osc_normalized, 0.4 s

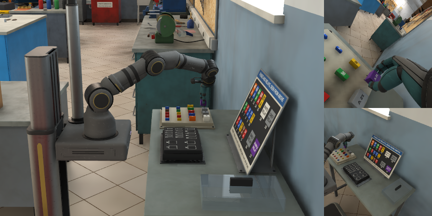R 520 358 48, -1 0 -100, 0 100 0, 25, tips 13 20 104, 20 58 105, 5 58 105. Base. Camera 314 -1685 681, 0 95 -31, 100 0 1

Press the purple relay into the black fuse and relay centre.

[-0.162, -0.524, 0.089, 0.000, 0.000, 0.000, 0.79, 0.004, 0.027, -0.007, -0.006, -0.028, -0.003, 0.000, -0.025, -0.005, 0.000, 0.000, 0.000]
